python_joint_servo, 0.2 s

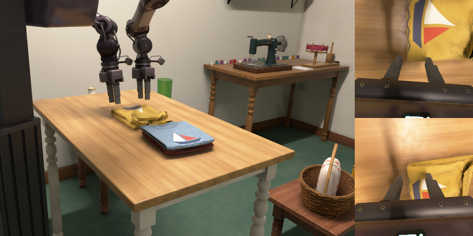R joints 78 -10 -121 40 -71 13 -9, 522 -12 847, -10 -12 -99, -42 -89 15, 46. L joints 79 25 -115 97 -53 -9 133, 401 45 846, -2 -16 -99, -44 -89 16, 46. Torso joints 826. Base. Camera -614 -771 1211, 84 44 -32, 48 -88 5
right.servo_j([1.356, -0.183, -2.110, 0.703, -1.234, 0.233, -0.160])
right.gripper.move(0.046)
left.servo_j([1.375, 0.434, -2.011, 1.690, -0.917, -0.166, 2.323])
left.gripper.move(0.046)
torso.move(0.826)
base.move(0.000, 0.000, 0.000)

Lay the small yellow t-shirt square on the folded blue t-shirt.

right.servo_j([1.330, -0.211, -2.134, 0.649, -1.227, 0.242, -0.174])
left.servo_j([1.352, 0.425, -2.017, 1.666, -0.901, -0.174, 2.314])
